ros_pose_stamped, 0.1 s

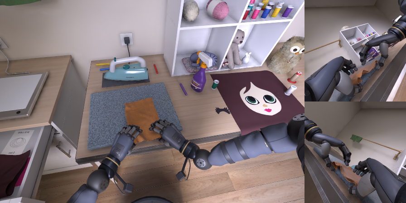R 438 -13 775, 50 60 -62, 40 48 78, 42, tips 15 18 124, 21 75 125, 4 75 125, -13 76 122, -27 78 109. L 421 65 777, 69 -37 -62, -54 30 -78, 42, tips 15 -18 125, 21 -75 126, 4 -75 126, -13 -76 121, -27 -78 109. Base. Head 0 50. Camera 128 0 1366, 64 0 -76, 0 -100 0
right_pose: {position: {x: 0.4382, y: -0.0129, z: 0.7751}, orientation: {x: 0.308, y: 0.847, z: 0.408, w: 0.147}}
right_gripper: {position: 0.0420}
right_thumb: {thumb_x: 0.0151, thumb_y: 0.0185, thumb_z: 0.1243}
right_index: {index_x: 0.0209, index_y: 0.0754, index_z: 0.1253}
right_middle: {middle_x: 0.0041, middle_y: 0.0755, middle_z: 0.1253}
right_ring: {ring_x: -0.0127, ring_y: 0.0762, ring_z: 0.1216}
right_little: {little_x: -0.0270, little_y: 0.0779, little_z: 0.1094}
left_pose: {position: {x: 0.4209, y: 0.0650, z: 0.7769}, orientation: {x: -0.458, y: 0.775, z: -0.373, w: 0.223}}
left_gripper: {position: 0.0420}
left_thumb: {thumb_x: 0.0150, thumb_y: -0.0183, thumb_z: 0.1245}
left_index: {index_x: 0.0213, index_y: -0.0752, index_z: 0.1257}
left_middle: {middle_x: 0.0040, middle_y: -0.0754, middle_z: 0.1256}
left_ring: {ring_x: -0.0126, ring_y: -0.0759, ring_z: 0.1214}
left_little: {little_x: -0.0274, little_y: -0.0784, little_z: 0.1094}
base: {forward: 0.0000, left: 0.0000, turn_left: 0.000}
head: {pan: -0.001, tilt: 0.870}

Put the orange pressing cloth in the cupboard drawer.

right_pose: {position: {x: 0.4369, y: -0.0120, z: 0.7784}, orientation: {x: 0.324, y: 0.833, z: 0.418, w: 0.159}}
right_gripper: {position: 0.0421}
right_thumb: {thumb_x: 0.0153, thumb_y: 0.0179, thumb_z: 0.1246}
right_index: {index_x: 0.0211, index_y: 0.0759, index_z: 0.1253}
right_middle: {middle_x: 0.0041, middle_y: 0.0754, middle_z: 0.1254}
right_ring: {ring_x: -0.0128, ring_y: 0.0760, ring_z: 0.1215}
right_little: {little_x: -0.0270, little_y: 0.0782, little_z: 0.1094}
left_pose: {position: {x: 0.4215, y: 0.0633, z: 0.7842}, orientation: {x: -0.472, y: 0.759, z: -0.381, w: 0.237}}
left_gripper: {position: 0.0426}
left_thumb: {thumb_x: 0.0149, thumb_y: -0.0176, thumb_z: 0.1245}
left_index: {index_x: 0.0214, index_y: -0.0749, index_z: 0.1258}
left_middle: {middle_x: 0.0040, middle_y: -0.0753, middle_z: 0.1256}
left_ring: {ring_x: -0.0127, ring_y: -0.0764, ring_z: 0.1214}
left_little: {little_x: -0.0274, little_y: -0.0785, little_z: 0.1094}
base: {forward: 0.0001, left: 0.0000, turn_left: 0.000}
